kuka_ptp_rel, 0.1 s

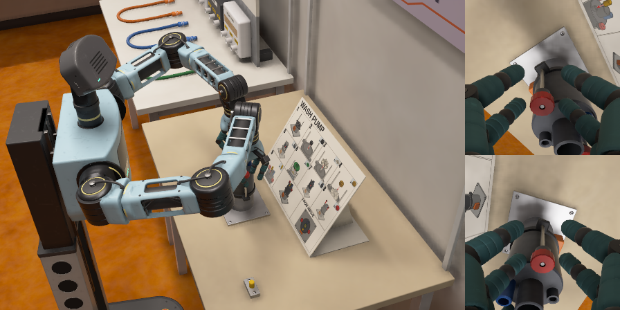R joints 98 19 -91 89 -83 92 44, 467 -21 177, 0 0 -100, -89 -45 0, 33, tips 19 -24 131, 19 25 131, -19 25 131, -19 -25 131. L joints 103 38 -96 105 -80 89 42, 448 118 177, 0 0 -100, 91 -41 0, 32, tips 19 24 131, 19 -24 131, -19 -25 131, -19 25 131. Torso joints 706. Base. Camera 275 -1283 1277, 9 78 -62, 99 -15 -4

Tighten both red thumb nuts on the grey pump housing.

R: PTP_REL {A1 0.01, A2 -0.09, A3 0.00, A4 -0.02, A5 0.05, A6 0.03, A7 0.27}
R: GRIP(11.9)
R: SET_thumb({thumb_x 0.0, thumb_y 4.0, thumb_z 0.0})
R: SET_index({index_x 0.0, index_y -4.2, index_z 0.0})
R: SET_middle({middle_x 0.0, middle_y -4.2, middle_z 0.0})
R: SET_ring({ring_x 0.0, ring_y 4.2, ring_z 0.0})
L: GRIP(32.4)
